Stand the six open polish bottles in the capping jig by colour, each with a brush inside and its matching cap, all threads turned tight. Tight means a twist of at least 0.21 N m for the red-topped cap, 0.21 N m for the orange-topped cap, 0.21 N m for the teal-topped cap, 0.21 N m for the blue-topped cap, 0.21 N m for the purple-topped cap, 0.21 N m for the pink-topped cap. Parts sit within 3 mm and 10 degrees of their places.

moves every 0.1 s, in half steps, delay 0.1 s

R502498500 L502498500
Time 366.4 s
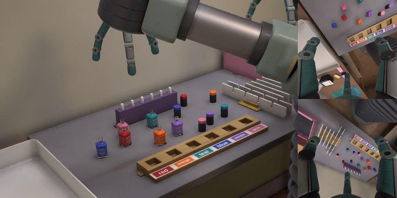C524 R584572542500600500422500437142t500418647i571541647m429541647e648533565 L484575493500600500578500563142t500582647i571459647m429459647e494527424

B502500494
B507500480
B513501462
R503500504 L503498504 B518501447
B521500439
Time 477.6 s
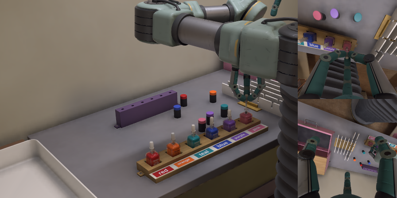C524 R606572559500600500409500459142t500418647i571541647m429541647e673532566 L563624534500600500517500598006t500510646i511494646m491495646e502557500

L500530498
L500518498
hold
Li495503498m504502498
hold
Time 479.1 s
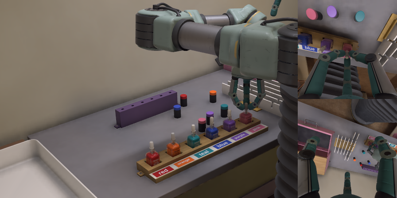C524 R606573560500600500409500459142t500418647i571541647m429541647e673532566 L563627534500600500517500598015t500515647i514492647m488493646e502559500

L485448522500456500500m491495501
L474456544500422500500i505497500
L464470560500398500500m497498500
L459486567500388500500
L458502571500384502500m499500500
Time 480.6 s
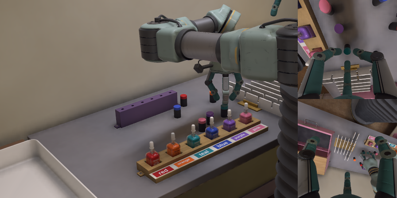C524 R606572559500600500409500459142t500418647i571541647m429541647e673532566 L550632554500600500418500558034t500525646i522488646m478487646e504568501

L500498498
hold
hold
L500508498
L500520498
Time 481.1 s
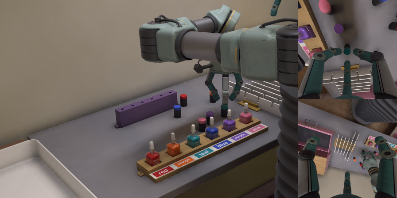C524 R606572559500600500409500459142t500418647i571541647m429541647e673532566 L550632554500600500419500558034t500525646i522488647m478487646e504568501

L500528498
L502528498
L502520498
L500512498
L500506498
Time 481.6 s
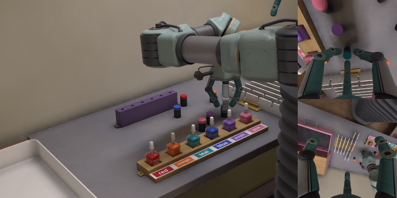C524 R606572559500600500409500459142t500418647i571541647m429541647e673532566 L550638554500600500419500558034t500525646i522488647m478487646e505572501

hold
hold
hold
Lt500496500i496502500m503502500
L502500498t500495500m504502500
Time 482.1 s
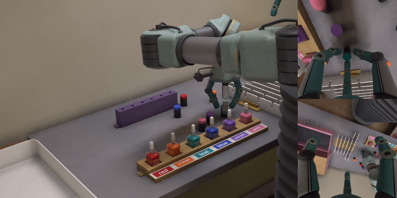C524 R606572559500600500409500459142t500418647i571541647m429541647e673532566 L550639554500600500419500558033t500524646i521488647m479488646e505573501

Lt500495500i496502500m504502500
Lt500496500i496502500m504502500
Lt500497499i496502498m504502498
Lt500489495i486508493m514508493
L500496498t500498499i498501499m502501499
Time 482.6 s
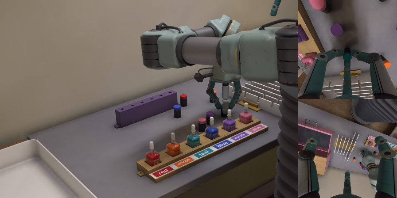C524 R606572559500600500409500459142t500418647i571541647m429541647e673532566 L550639554500600500419500558018t500517646i515491645m485491645e505573501

L500492498t500495498i494504498m505503498
L500472498t500491496i489507494m511506494
L500446498t500489495i486509492m514508493
L500412498m513508493
L499390494500496500500i487507493
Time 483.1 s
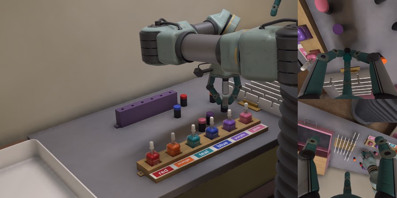C524 R606572560500600500409500459142t500418647i571541647m429541647e673532566 L550633554500600500419500558017t500516645i514492645m486492645e504570501

L491394479500476500500m512507494
L480418461500450500500t500491496
L464448435498416500500
L453468418498392500500i488507494m511506494e447518439
L448482409500376500500t500490495i487507493m513507493
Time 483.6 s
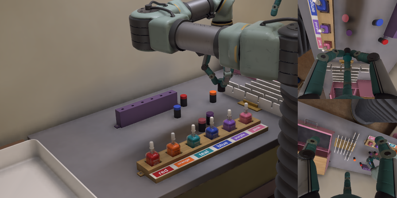C524 R606572559500600500409500459142t500418647i571541647m429541647e673532566 L545614545500600500401500517017t500516645i514492645m486492645e496560494

L448490409500372500500t500489495i486508492m514508492
L451492412500370500500
L453494414498370500500
L453496414498370500500
L453498414498374500500
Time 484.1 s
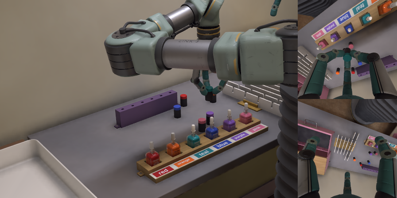C524 R605572559500600500409500459142t500418647i571541647m429541647e673532566 L533613525500600500433500425016t500516645i514492645m486492645e485568476

L455502418500384500500
L458504423500398500500e479554424
L463508429498412500500e493576436
L469514440498430500500e500582445
L477516455498452500500e504562459
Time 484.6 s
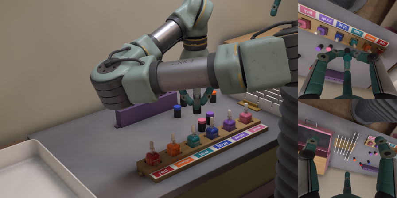C524 R605572559500600500409500459142t500418647i571541647m429541647e673532566 L524615508500600500505500400016t500516645i514492645m486492645e481581459

L488512473500474500500
L496506488
hold
hold
hold
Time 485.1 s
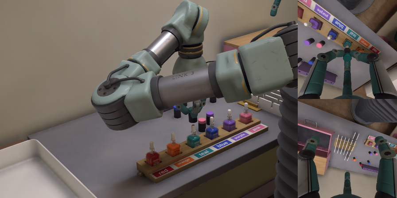C524 R605572559500600500409500459142t500418647i571541647m429541647e673532566 L522617505500600500517500401016t500516645i514492645m486492645e481586455

hold
L504498499
hold
hold
hold
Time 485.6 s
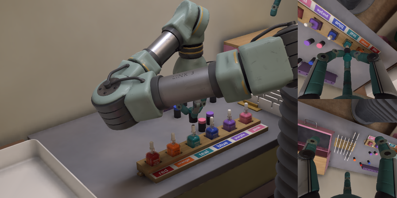C524 R605572559500600500409500459142t500418647i571541647m429541647e673532566 L522617505500600500516500401016t500516645i514492645m486492645e481586455

hold
hold
hold
L502496500
hold
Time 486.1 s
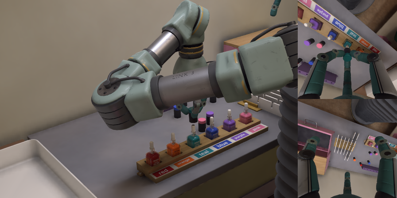C524 R605572559500600500409500459142t500418647i571541647m429541647e673532566 L522617505500600500516500401016t500516645i514492645m486492645e481586455

hold
hold
L502502500
L500508500
L500518500
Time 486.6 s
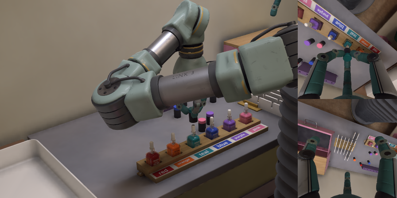C524 R605572559500600500409500459142t500418647i571541647m429541647e673532566 L522617505500600500516500401016t500516645i514492645m486492645e481586455

L500528498
L502536498
L504536497
L504528497
L502516498500508500500
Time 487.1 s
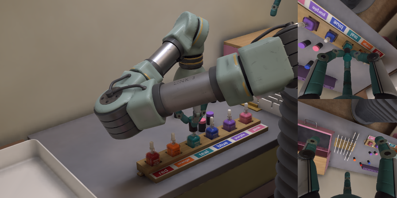C524 R605572559500600500409500459142t500418647i571541647m429541647e673532566 L522625505500600500516500401016t500516645i514492645m486492645e482591453

L502506500500546500500
L502502500500588500500
L502500500500618502500
L502500500500630500500
L502500500500632500500
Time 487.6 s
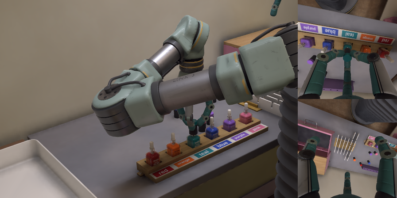C524 R605572559500600500409500459142t500418647i571541647m429541647e673532566 L522626505500600500455500411016t500516645i514492645m486492645e481587452

L502500498500632500500
L500500498500632500500
L502500498500632500500
L502500500500630500500
L502500498500630500500
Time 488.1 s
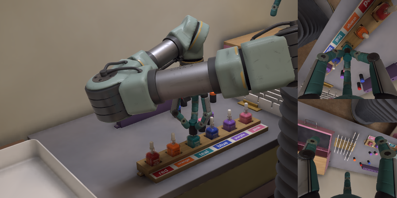C524 R605572559500600500409500459142t500418647i571541647m429541647e673532566 L522626505500600500400500492016t500516645i514492645m486492645e478579452

L500500498500632500500
L500500498500632500500
L502500500500632500500
L502500498500630500500
L502500498500632500500
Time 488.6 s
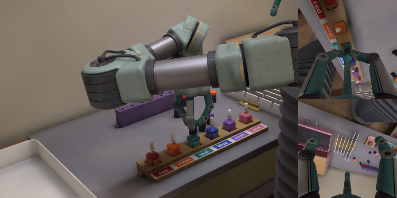C524 R605572559500600500409500459142t500418647i571541647m429541647e673532566 L522626505500600500441500581016t500516645i514492645m486492645e477572451

L500500498500632500500
L502500500500632500500
L502500500500630500500
L502500500500632500500
L500500500500632500500
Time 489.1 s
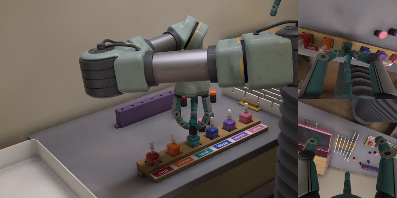C524 R605572559500600500409500459142t500418647i571541647m429541647e673532566 L522626505500600500527500596016t500516645i514492645m486492645e477567452

L500500498500632500500
L500500498500630500500
L502500500500632500500
L502500500500632500500
L502500500500632500500
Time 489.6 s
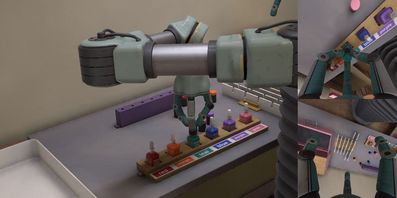C524 R605572559500600500409500459142t500418647i571541647m429541647e673532566 L522626505500600500599500517016t500516645i514492645m486492645e476561452

L502500500502632500500
L502500500502632500500
L502500500500632500500
L502500500500630500500
L502500500500630500500
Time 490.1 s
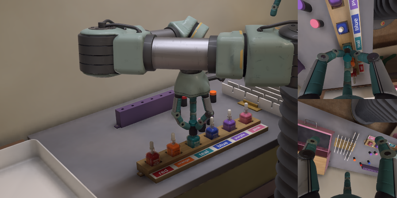C524 R605572559500600500409500459142t500418647i571541647m429541647e673532566 L522627505500600500566500425016t500516645i514492645m486492645e476556453

L502500500500632500500e503472508
L502500498500628500500
L502500498500606500500
L502500498500578500500
L502500500500544500500
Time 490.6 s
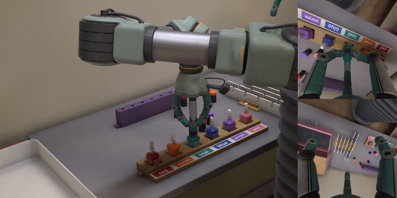C524 R605572559500600500409500459142t500418647i571541647m429541647e673533566 L522627505500600500485500401016t500516645i514492645m486492645e477551453

L502500500500520500500
Li485507492m514507493
hold
hold
L502498498t500494498i492504497m507504497
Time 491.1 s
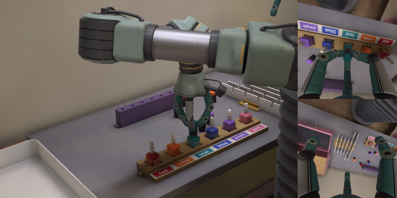C524 R605572559500600500409500459142t500418647i571541647m429541647e673533566 L522627505500600500476500403016t500516645i514492645m486492645e477551454

Lt500501500i500501500m500501500
Lt500501500i501499500m499499500
L502498500500492500500t500502500i502499500m498499500
L502498500500456500500t500503500i503498500m497498500
L502498500500412500500t500504500i503498500m497498500
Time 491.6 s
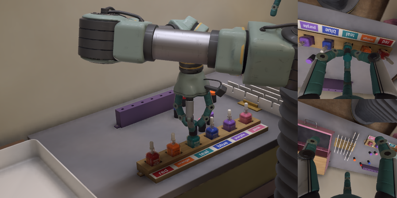C524 R605572559500600500409500459142t500418647i571541647m429541647e673533566 L522627505500600500484500401022t500519646i517491646m483491645e477551454

L502498498500382500500
L502496498500374500500t500503500i503498500m498499500
L502496498500372500500i503498501m497498501
L502496498500372500500t500502501
L502498498500370500500t500502501e500516502
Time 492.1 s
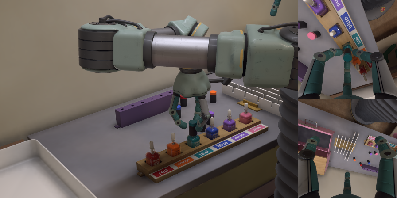C524 R605572559500600500409500459142t500418647i571541647m429541647e673533566 L522626505500600500571500430031t500524646i521488646m480488646e476556453

L502498500500370500500
L502498500500372500500
L502498498500372500500i501500500
L502498498500372500500m499500501
L502498498500370500500
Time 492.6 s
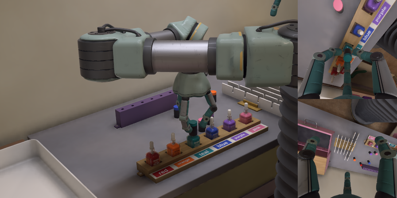C524 R605572559500600500409500459142t500418647i571541647m429541647e673532566 L522627505500600500597500523034t500525647i522488646m479488646e476560452

L502498500500372500500
L502496500500372500500
L502496500498372500500
L502498498498370500500
L504498497500370502500
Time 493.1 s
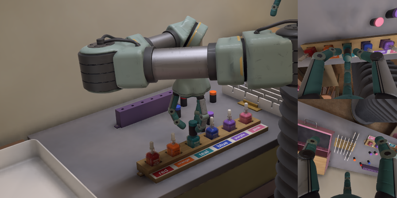C524 R605572559500600500409500459142t500418647i571541647m429541647e673532566 L522626505501600500533500594034t500525647i522488646m478488647e476566451

L504498497500372502500
L504498499500372502500
L502498500500372500500
L502498500500370500500
L502496500500372500500
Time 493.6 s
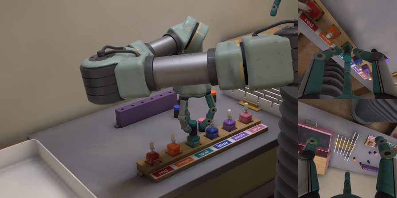C524 R605572559500600500409500459142t500418647i571541647m429541647e673532566 L522627505500600500438500578034t500525647i522488646m478488647e477572451

L502496500500372500500
L502498498500372500500
L502498498500370500500
L502498498500370500500
L502496500500372500500
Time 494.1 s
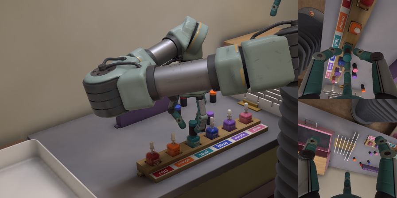C524 R605572559500600500409500459142t500418647i571541647m429541647e673532566 L522627505500600500401500489034t500525647i522488646m478488647e478578451

L502498500500372500500
L502498500500372500500
L502498498498372500500
L502498498498372500500
L504498497500376500500
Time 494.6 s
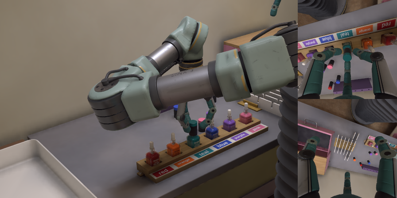C524 R605572559500600500409500459142t500418647i571541647m429541647e673532566 L522627505500600500456500410034t500525647i522488646m478488647e480586452

L502498498500396502500
L502496500500424500500
L502496500500458500500
L502498500500482500500
L502498498
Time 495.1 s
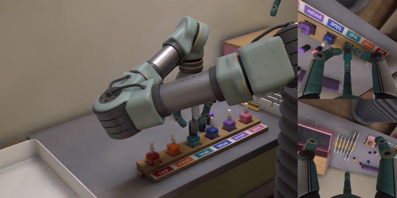C524 R605572559500600500409500459142t500418647i571541647m429541647e673532566 L522627505500600500509500400034t500525647i522488646m478488647e482590452

hold
hold
L502498500t500495500i496502500m505503500
L502500500
Lt500495500i496502500m506503500
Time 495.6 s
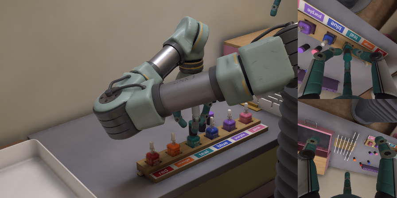C524 R605572559500600500409500459142t500418647i571541647m429541647e673532566 L522627505500600500509500400028t500521647i519489647m481490647e482590452

Lt500495500i496502500m505502499
Li496502500
L502498498500506500500t500497499i497502499m504503498
L502498498500542500500t500493496i492505495m510506495
L502498498500582500500t500493496i491505495m510506495
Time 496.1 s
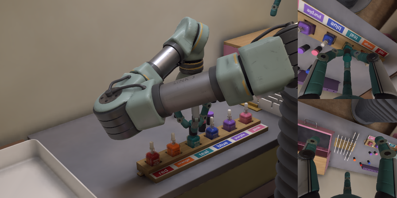C524 R605572559500600500409500459142t500418647i571541647m429541647e673532566 L522627505500600500502500400018t500517646i515491646m486492646e482590452

L502498500500608500500t500492496i491505495m510506494
L502498500500616500500t500490495i488507493m513508492
L502498500500618500500t500487494i485509491m517510490
L502498498502620500500t500485492i482511489m519511488
L502496498502620500500t500483491i480512487m521512486
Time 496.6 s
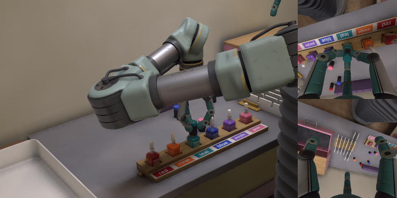C524 R605572559500600500409500459142t500418647i571541647m429541647e673532566 L522627505500600500430500429016t500516646i514492645m487492645e480584452

L502496498500620500500
L502498500500618500500
L502498500500616500500
L502498500500596500500
L502496498500572500500
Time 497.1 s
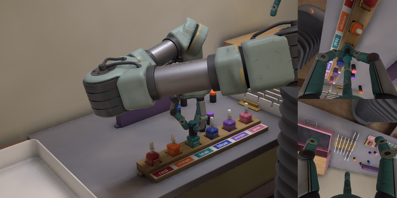C524 R605572559500600500409500459142t500418647i571541647m429541647e673532566 L522627505500600500402500520016t500516645i514492645m487493645e478576451

L502498498500542500500
hold
hold
L502496500
hold
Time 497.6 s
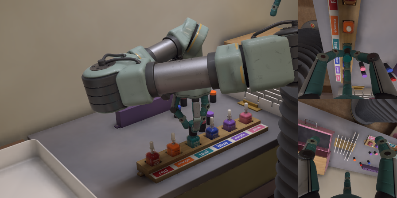C524 R605572559500600500409500459142t500418647i571541647m429541647e673532566 L522628505500600500407500537016t500516645i514492645m487493645e478575451

hold
hold
L502498498500544500500
L502498498500588500500
L502496498502618500500i481513487
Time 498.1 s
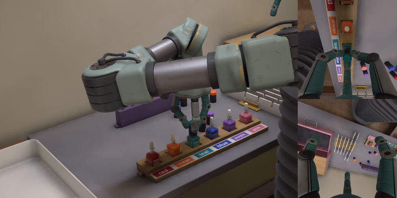C524 R605572559500600500409500459142t500418647i571541647m429541647e673532566 L522628505500600500418500558016t500516645i514492645m487493645e477573451

L502496500502620500500
L502496500502600500500
L502498500500576500500
L502498500500542500500
Lt500488494i487509492m514509492
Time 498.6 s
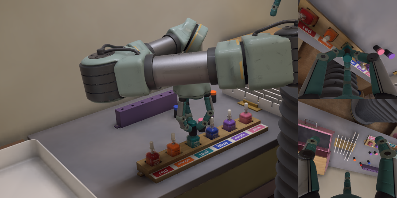C524 R605572559500600500409500459142t500418647i571541647m429541647e673532566 L522628505500600500475500597016t500516646i514492645m487493645e477569451

L502496498500504500500
hold
L502498498
L502498500500504502500
L502498500500538502500
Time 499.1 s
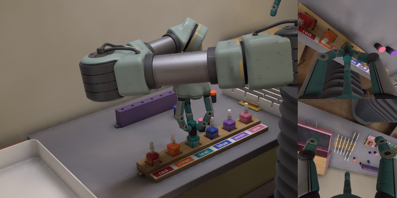C524 R605572559500600500409500459142t500418647i571541647m429541647e673532566 L522628505500600500478500598016t500516646i515492645m487493645e477569451

L502498500500582500500
L502498500500612500500
L502498500500620500500t500487494i485510492m516509491
L502498498502604500500t500485492i483512490m518511489
L502498498500580500500t500483491i481513488m520512487
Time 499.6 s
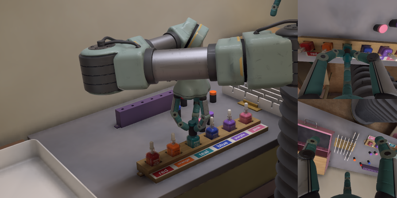C524 R605572559500600500409500459142t500418647i571541647m429541647e673532566 L522628505500600500550500586016t500516646i515492645m488492645e476565452

L502498498500546500500i480513487
L502496500500520500500
hold
hold
Li481512488m519512488
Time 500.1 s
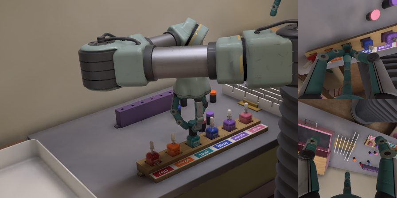C524 R605572559500600500409500459142t500418647i571541647m429541647e673532566 L522628505500600500567500574016t500516646i515492645m488493645e476564452

L502498498500504500500
L502498498500538500500
L502498500500582500500
L502498500500612500500
L502498500502620500500
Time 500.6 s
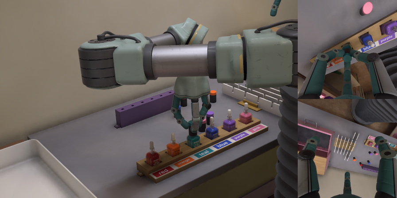C524 R605572559500600500409500459142t500418647i571541647m429541647e673532566 L522628505500600500591500542016t500516646i515492645m488493645e476562452

L502498500502604500500m518512488
L502498498500580500500
L502498500500546500500
hold
hold
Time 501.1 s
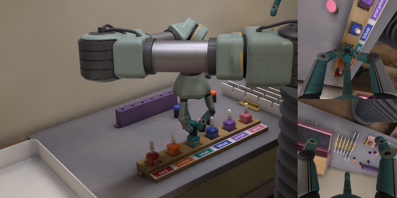C524 R605572559500600500409500459142t500418647i571541647m429541647e673532566 L522628505500600500599500488016t500516646i515492645m487493645e476559452

hold
L502498498500544500500
L502498498500588500500
L502498500500618500500
L502498500500620500500
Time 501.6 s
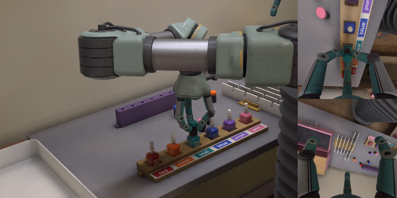C524 R605572559500600500409500459142t500418647i571541647m429541647e673532566 L522628505500600499586499449016t500516646i515492645m487493645e476557453

L502498500502602500500
L502498498502576500500
L502498498500542500500
hold
hold
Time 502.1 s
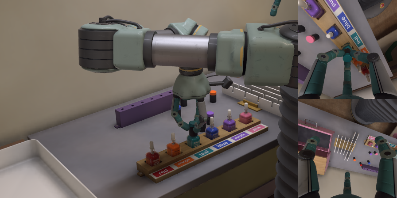C524 R605572559500600500409500459142t500418647i571541647m429541647e673532566 L522628505500600500547499412016t500516646i515492645m487493645e477555453

L502496500
hold
L502496500502506500500
L502498500502540500500
L502498500502578500500
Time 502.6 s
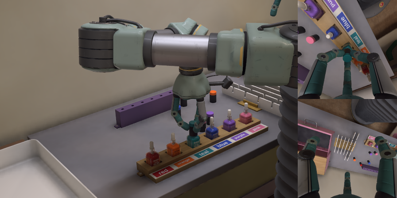C524 R605572559500600500409500459142t500418647i571541647m429541647e673532566 L522628505501600500541500409016t500516646i515492645m487493645e477555453

L502498500500606502500
L504498499500610502500e504472512
L504498499500588500500t501483491i483513488m518510489e511444519
L504498499500562500500e521408529
L502498500500542500500t501484492i487516490m523505489e539374545
